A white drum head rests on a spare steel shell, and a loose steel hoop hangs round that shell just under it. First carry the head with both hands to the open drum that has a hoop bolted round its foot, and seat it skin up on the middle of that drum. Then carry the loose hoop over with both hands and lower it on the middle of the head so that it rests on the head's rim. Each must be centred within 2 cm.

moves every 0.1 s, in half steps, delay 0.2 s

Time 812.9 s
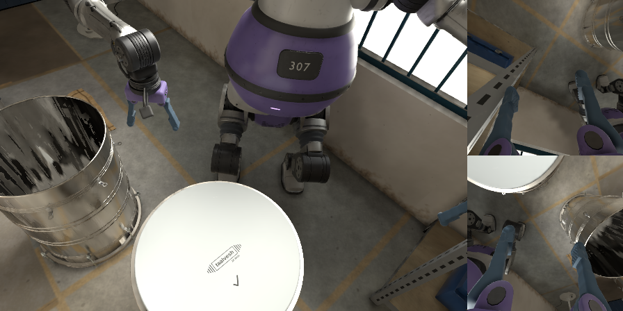C553 R459646384500600500400500508100e411595448 L641649321500600500400500508100e680600391

hold
R500506500 L500506500
R500520500e500518500 L500520500e500518500
R500536500e500536500 L500536500e500536500
R500542500e500544500 L500542500e500544500
R500536500e500540500 L500536500e500540500
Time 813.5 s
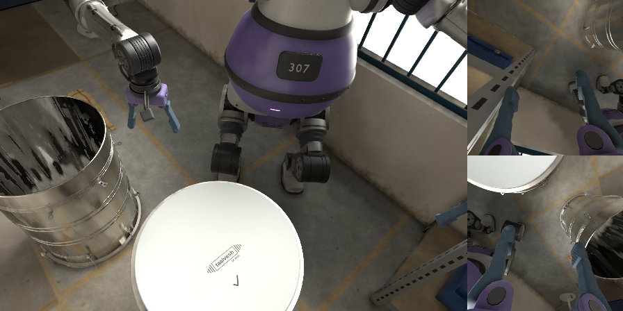C553 R458649384500600500400500508100e411597448 L641652321500600500400500508100e680601391

R500524500e500528500 L500524500e500528500
hold
hold
hold
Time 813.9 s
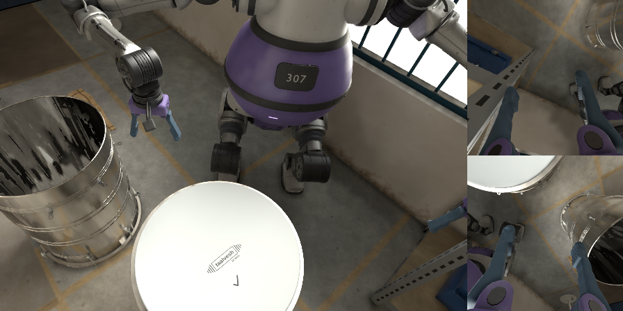C553 R458656384500600500400500508100e411605448 L641659321500600500400500508100e680610391

hold
hold
R503504498499502494500 L489504501499500503500
R507508496499506489500 L476508502501498506500
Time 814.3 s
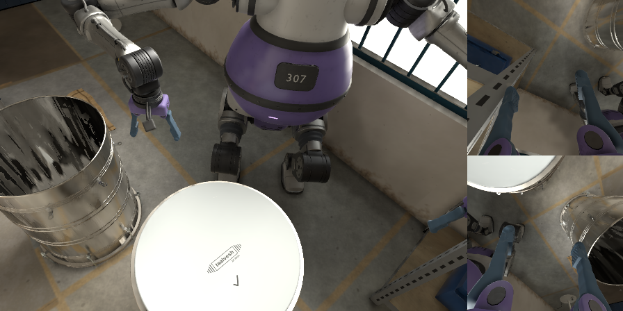C553 R458656384500600500400500508100e411605448 L641659321500600500400500508100e680610391

R509514495497508483500 L460512502501498511500
R512518493496512477500 L448516502502498515500
R517522493496514472500 L438518505501496518500
R517524490494516469500 L431520504500496521500
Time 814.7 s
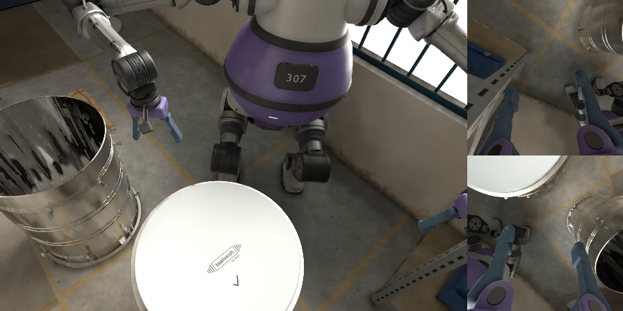C553 R460658383510599498401510513100e410603450 L635661321494600500400494507100e678612390

R519524489491516468500 L429520503501496522500
R519524489491518468493 L429522503501496522493
R517524490491518468500 L429522503501496522500
R516524488488518470485 L429520505501496522485
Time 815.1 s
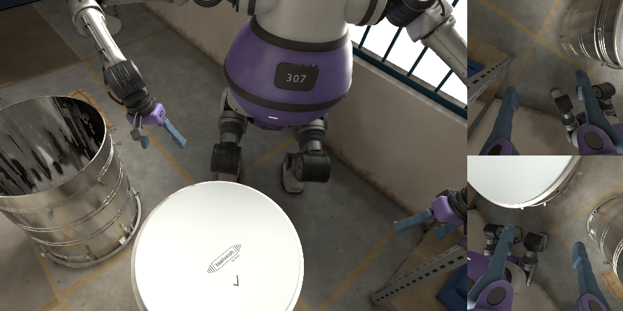C553 R464664381533594491409534524100e409597455 L619666322478598501403478504100e675617389

R516522488488520470500 L431520504500496525500e483522498
R516522488489522472492 L430520502500496525491
R516522488485524474500 L430518502500496525500
R515520489486524476491 L432518501500496525492
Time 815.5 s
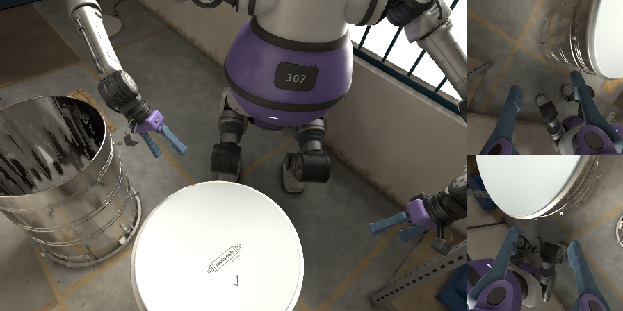C553 R468669379551583478424556533080e409590456 L604670322461592500408461501081e670622389

R515518489486524478500 L435518502499496526500
R516518488486526478492 L435516502499496526492
R515516489486530483500 L438514500499496528500
R512516489488532486495 L442514498499496531495
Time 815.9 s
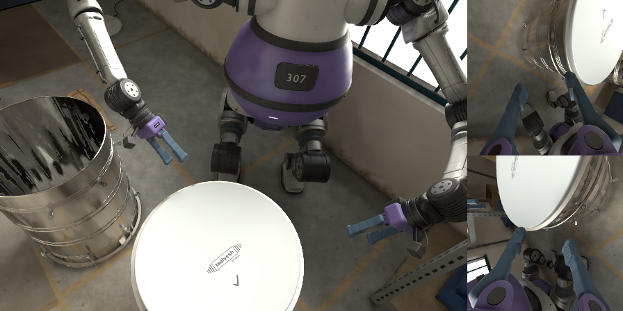C553 R472673376559569459443572539063e409589457 L588674323444583499417444498063e665629389

R513514490489532488500 L446512498499496531500
R511516491490534490500 L447512500498496529500
R509518492489534492500 L450514501499496526500
R508520489490530494500 L453520499499496526500
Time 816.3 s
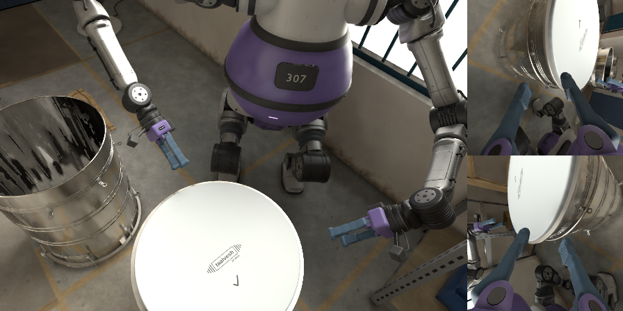C553 R474677374554559439461581544055e409594459 L575677322427568497432427497055e659637391

R508526489493524495500 L460526497498498522500
R509530488493520495500 L463530500498498517500
R509530491494514497500 L472528499498498513500
R505526493497508499500 L484526500
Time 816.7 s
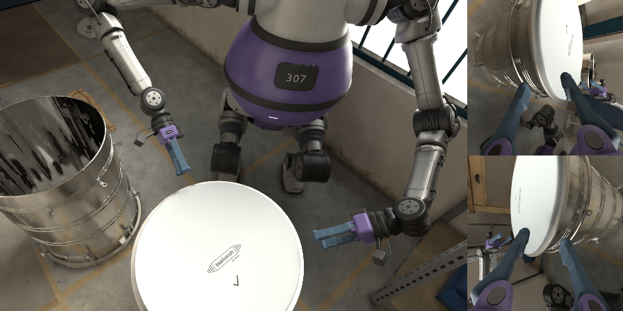C553 R476682372542552425475585545055e412607466 L565682322416554494446416496055e652644394

R503516496 L493516499
L497504499500500500500
L500500500
hold
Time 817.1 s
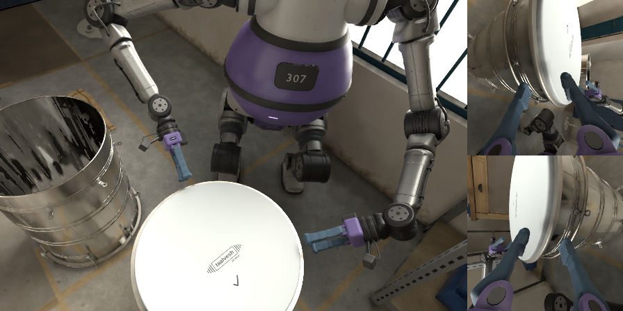C553 R477687370538550422478587545055e416617468 L562687322414550494450414497055e647647395

R502500499500500500491 L500502500500500500491
R506506490 L490506499
R509514479 L477514499
R510518474500498500500 L469518499e479502491
R512518473 L469520499
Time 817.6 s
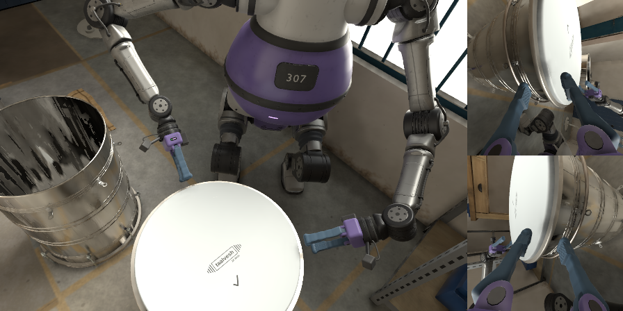C553 R478687369538550422478587545046e416618467 L561687322414550494450413496053e646647395

R511514478 L474516499
R507510484 L481510499500498500500
R502506492 L490504499
hold
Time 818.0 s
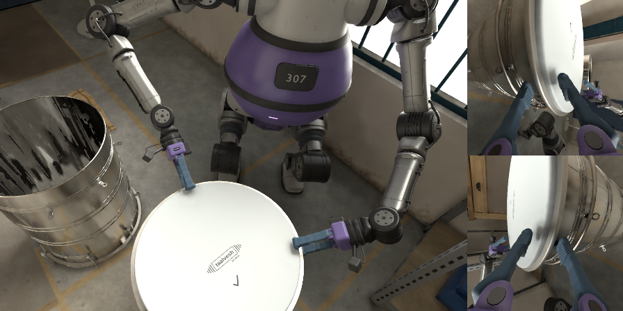C553 R481691364539550422478587545046e418623462 L555691321414550494450413496046e641648393

hold
R500500500500500500460 L500500500500500500460
R502500499500500500460 L500500500500500500460
R502500499500500500460 L500500500500500500460
R500500500500500500464 L500500500500500500460
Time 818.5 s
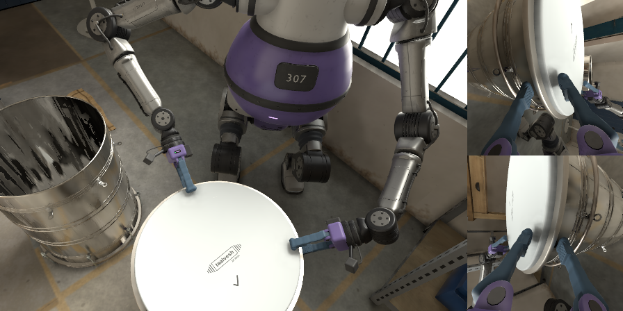C553 R481692363539550423478587545046e418623460 L553692321414550493450413496046e640648393

hold
hold
hold
hold
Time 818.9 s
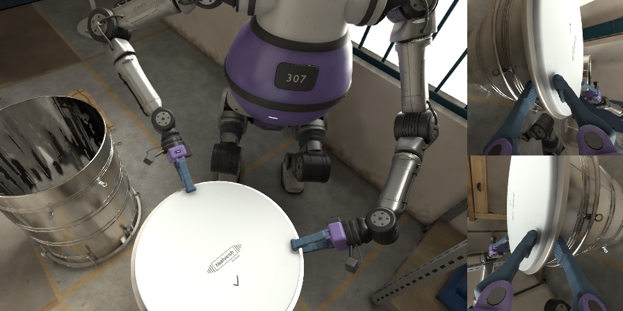C553 R481692362539549422478587544029e418624461 L553691321413549493451413496029e640648393

hold
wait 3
R497502504
hold
hold
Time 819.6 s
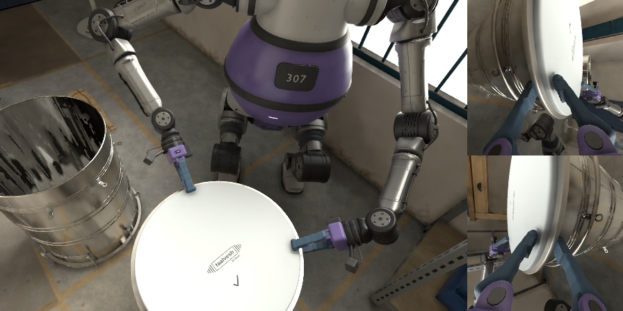C553 R481692362539549422478587544029e419624461 L553691321413549493451413496028e640649393

R499490503501500502500 L502488499499500498500
R499474503499500503500 L502474499497500499500
R500456504498500505500 L501456497495502498500
R502448503496500509500 L503444496491504500500
